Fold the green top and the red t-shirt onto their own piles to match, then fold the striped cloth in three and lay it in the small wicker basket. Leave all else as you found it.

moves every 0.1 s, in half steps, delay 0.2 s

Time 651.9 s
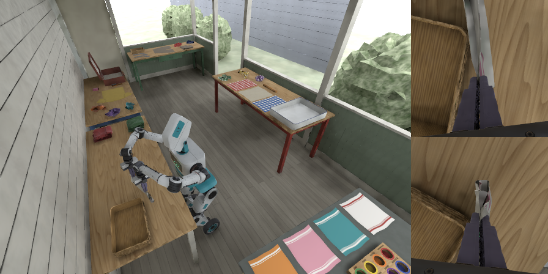C539 R344814514496600493573507568003e349760592 L376814479494600496573507568003e446754446

R507502451497510499500 L492500441500510500500
R506502449497510499500 L491502440500512500500
R508502448498510501500 L491504440498512501500e510508489
R508502448498512501500 L493502439498510501500
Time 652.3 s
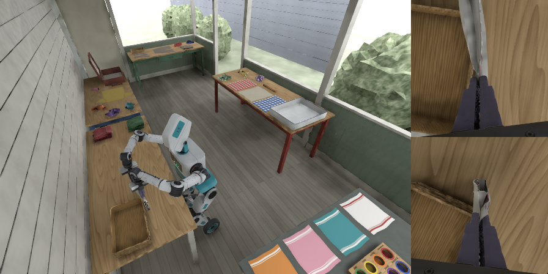C539 R346815503496600494579507561003e351760582 L374815466493600498579506561003e448758441

R507502451498512501500 L492500441498510501500
R507502451497512499500 L492502441500510500500
R507502451499510498500 L491502440500510500500
R507502451500510500500 L493502439501512502500
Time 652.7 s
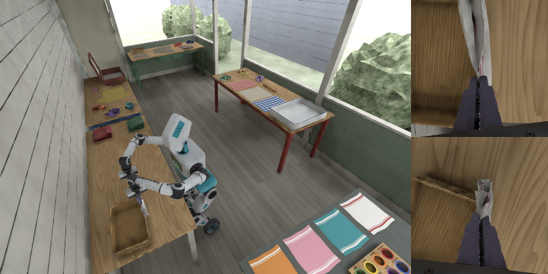C539 R347815492496600493584507554003e354760571 L372815453493600498584507554003e450760439

R506502449498510501500 L492502441499512503500
R508502448498512501500 L492502441498510501500
R507502451498512501500 L491500440500510500500
R507502451498512501500 L491502440500512500500e487504506
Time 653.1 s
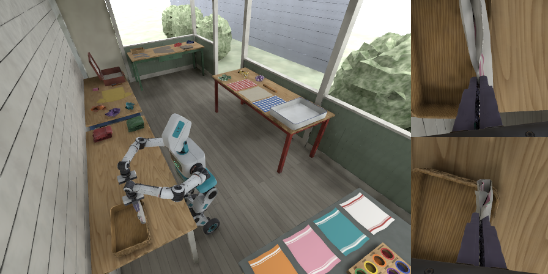C539 R349816480496600493588507547003e362762556 L370816438492600500588507546003e449764437

R506500449498512501500 L491504440498512501500
R506504452498510501500 L493504446498510501500
R504524472 L496524467
R502546492497502499500 L500544488498502501500
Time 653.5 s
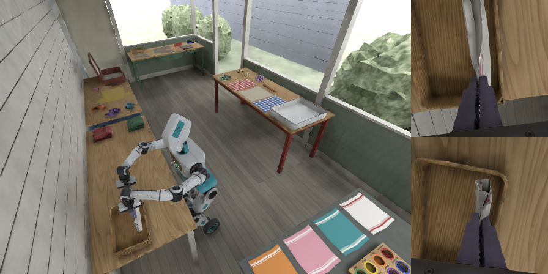C539 R350816470495600493592507539003e369765547 L369816427492600501592507540003e446765438

R500554500 L502554499
R501554502 L501554502
R502554499 L503556501
R503554501497500499500 L501554502e508516490
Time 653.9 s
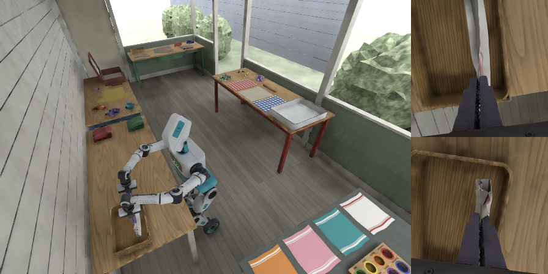C539 R351824467495600492593507537003e369769545 L368824422492600500593507537003e447770436

R500544500 L500544500
R498536501497500499500 L498534501
R497532499497500502500 L497532499499502503500
R497530499 L497530499
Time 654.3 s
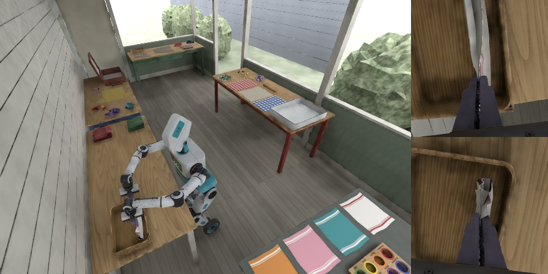C539 R351835467496599491593507537003e364773547 L369835422492600500592507537003e448774434

R498516501 L499518498
R500504500
hold
hold
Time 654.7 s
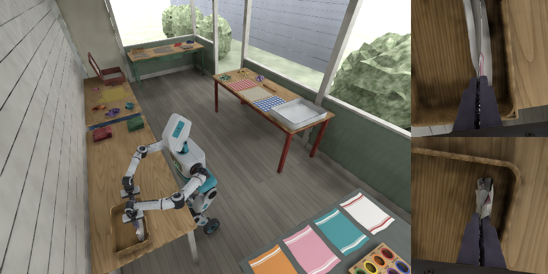C539 R351841467495599489592509537003e362775549 L368841422491600500593509537003e449777432

hold
hold
hold
R500498500
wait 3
R497506499 L497506499
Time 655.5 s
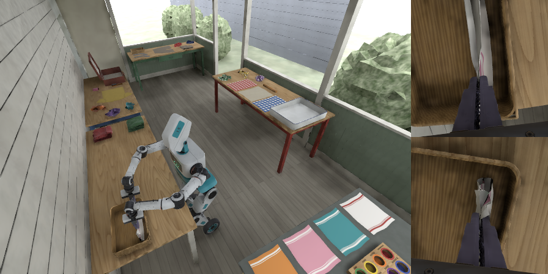C539 R351841467495599489592509537003e362775549 L368841422491600500593509537003e449777432

R494512499498500501500 L494512499499500503500
R493514497 L493514497
R491514496499502503500 L493514497499500503500
R484518493499502506500 L485518495498500504500
R479524492497500507500 L479522492497500507500
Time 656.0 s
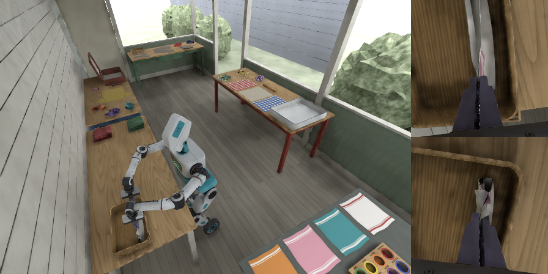C539 R350843466494599488592510537003e362776548 L367843422489599500592510537003e449778432

R475524490497500507500 L475524490497500507500
R472524489497500507500 L474524488497500507500
R472526489496500509500 L471528487496500509500
R471530487496500509500 L468528487496500509500
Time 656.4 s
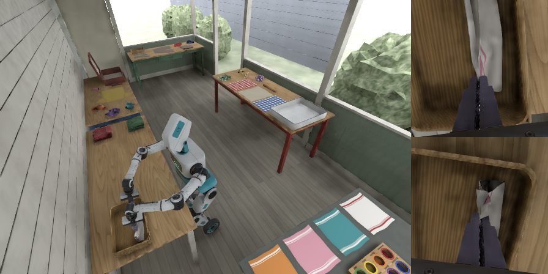C539 R345848464490599487592514536003e362779547 L362848420486599498592514537003e446781433

R468530487496500509500 L468530487496500509500
R468530487496500509500 L468530487496500509500
R469530488496500509500 L469530488496500509500e485512507
R469530488496500509500 L469528488495500510500
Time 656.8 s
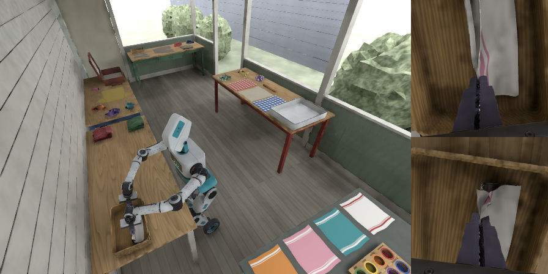C539 R338854462484597485591521536003e363783546 L356855417479598496591521536003e443786434

R468528487496500509500 L469528488496500509500
R474526488495500508500 L472526489496500509500
R484516493 L481516493
hold
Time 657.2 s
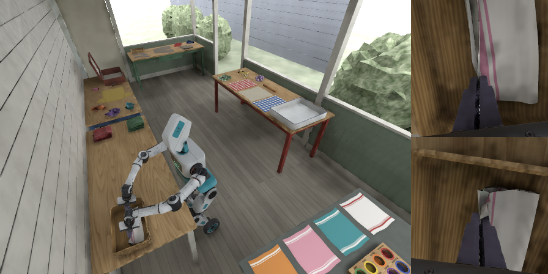C539 R333860459478596482589527536003e364787544 L350860415474596493589527536003e441788435

hold
R500500500
R499500498501500502500
hold
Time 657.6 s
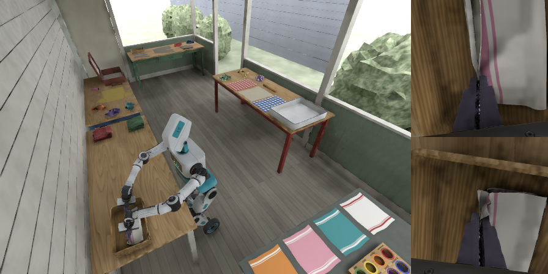C539 R331862458477595481589529535003e364788544 L348862414471595492589530535003e440790436

R500500500
hold
hold
R494504499498500501500 L493504497
R488510496498500504500 L487510494499500503500
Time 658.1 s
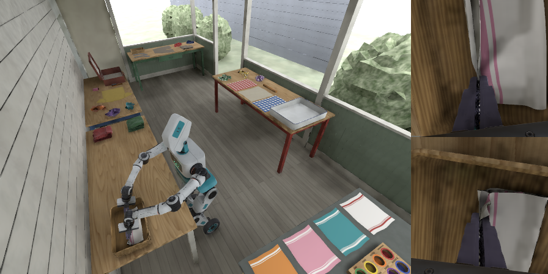C539 R330862458476595482589529536003e364789543 L348862414471595492589530535003e440790436

R482516494 L484514493498500504500
R483514492499500506500 L484514493496500505500
R486510492 L484512493499500506500
R487508494498500504500 L487508494
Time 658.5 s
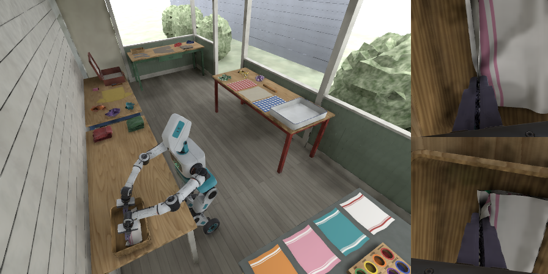C539 R328864458474595481588531535003e365790543 L345865413470595492588531535003e438791437

R488506496 L488506496499500503500
R489504497499500503510 L489506497497500502510
R493502497499500503506 L493504497498500501506
R496502498500500500513 L496500498500500500513
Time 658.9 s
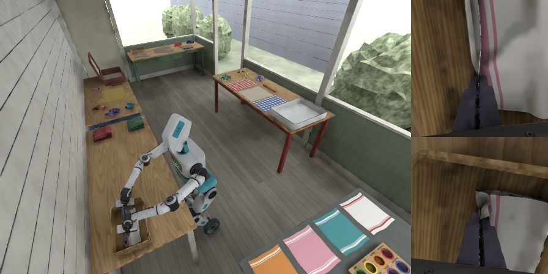C539 R325866456472594480587534535003e366793541 L342866412467594491587534535003e436794439

R496500498
L496498500
hold
R500500500
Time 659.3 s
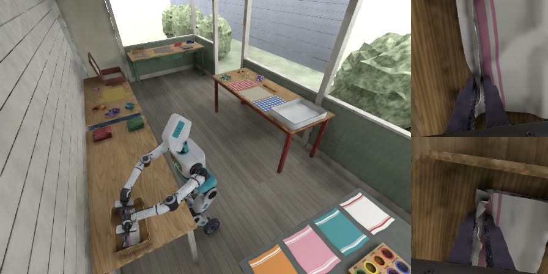C539 R324866456472594479587534535016e367794540 L341867412467594491587534535016e435794439

hold
hold
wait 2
R493500497498500504500 L493500497499500503500
R485498495497500507500 L487500494497500507500
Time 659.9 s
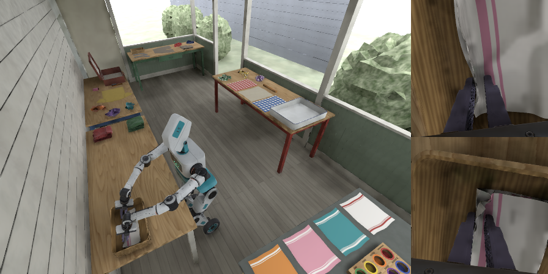C539 R324866456472594480587534535016e367794540 L341866412467594491587534535016e435794440

R481498493497500507500 L484500493497500507500
R481500493497500507500 L483500492497500507500
R481500493498500508500 L481500493498500508500
R481498493498500508500 L480500494496500509500
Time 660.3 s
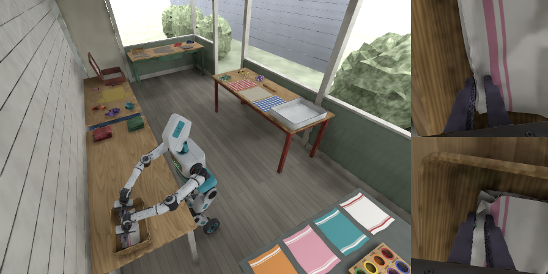C539 R320866455467592478586539534016e368794540 L338866410463592489586539534016e434795440

R483498492496500509500 L481498493496500509500
R481496493495500508503 L481496493497500507503
R487486494498500504500 L487486494498500504500
R493476497500500500506 L493476500500500500506
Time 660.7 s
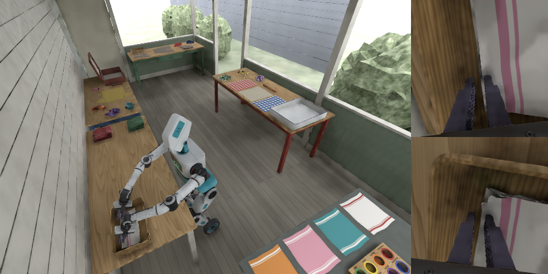C539 R317866453462589476583544534016e369795539 L334866409458590487583544533016e434796440

R499470498 L499470498
R500470500501500497503 L500470500501500497504
R507468503502500496500 L507468503502500496500
R515462505503500493500 L513462506503500493500
